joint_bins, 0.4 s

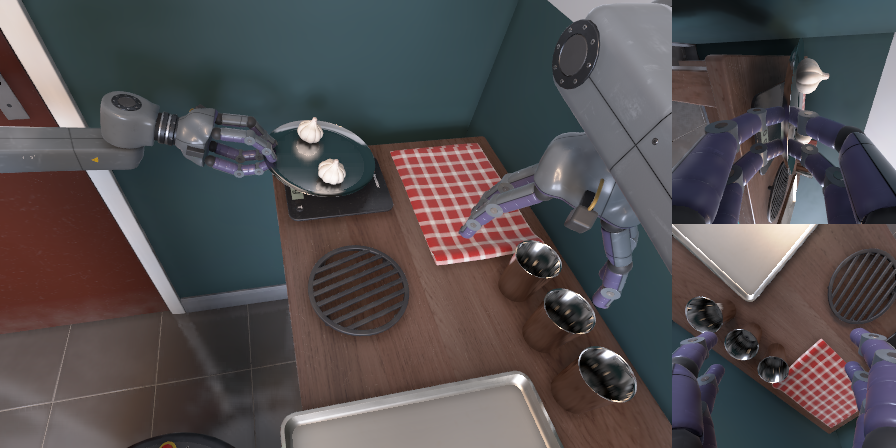R joints 99 60 -89 100 96 -98 -49, 655 -321 1073, 0 0 -100, 0 100 0, 151, tips 22 -87 176, 22 87 176, -22 87 176, -22 -87 176. L joints 26 66 -52 96 -30 22 -94, 706 192 925, 61 -72 -34, 22 -26 94, 0, tips 22 9 176, 22 -7 174, -22 -7 174, -22 9 175. Torso joints 638. Camera 251 -248 1478, 54 31 -78, 56 -83 6

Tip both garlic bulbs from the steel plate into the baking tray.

128 128 128 128 128 128 128 255 128 128 128 128 128 128 128 128 128 128 128 128 124 127 128 128 144 130 110 0 128 128 128 128 127 129 128 128 129 128 127 128 128
